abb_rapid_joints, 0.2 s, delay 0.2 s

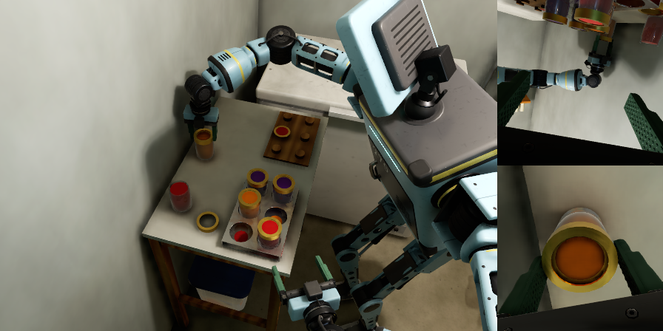R joints 124 49 -114 73 101 -76 -48, 583 -409 97, 0 -1 -100, -93 36 -1, 70. L joints 115 71 -110 108 -6 50 75, 442 199 195, 2 -98 -20, 100 2 0, 100. Torso joints 431. Base. Camera 666 602 1054, -16 -65 -74, -97 23 1
T_ROB_R: MoveAbsJ [124.0,49.3,-114.4,73.2,100.5,-76.2,-47.6], vmax, fine, tool0;
T_ROB_R: g_MoveTo 69.9;
T_ROB_L: MoveAbsJ [114.6,71.0,-110.0,108.1,-5.5,49.5,75.4], vmax, fine, tool0;
T_ROB_L: g_MoveTo 100.3;
Set_torso [430.7];
Set_base [0.0,0.0,0.0];

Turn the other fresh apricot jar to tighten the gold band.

T_ROB_R: MoveAbsJ [124.8,49.0,-116.0,72.6,101.7,-75.4,4.1], vmax, fine, tool0;
T_ROB_R: g_MoveTo 58.0;
T_ROB_L: MoveAbsJ [114.9,71.0,-109.9,108.1,-5.6,49.5,75.6], vmax, fine, tool0;
Set_torso [429.5];
Set_base [0.1,0.0,0.0];
